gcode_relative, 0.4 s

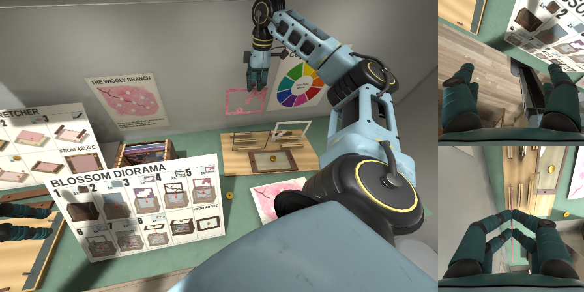R 474 -477 1085, 0 0 -100, -84 54 0, 0, tips 19 -4 129, 19 7 130, -19 7 130, -19 -4 130. L 338 216 1125, 0 0 -100, 0 -100 0, 112, tips 19 66 131, 19 -66 131, -19 -66 131, -19 66 131. Base. Head -36 51. Camera 115 -46 1401, 51 -38 -78, -59 -80 0

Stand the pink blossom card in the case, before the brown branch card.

T1 G91 G1 X8.0 Y71.3 Z0.1 A0.2 B0.4 C1.1 S0.0
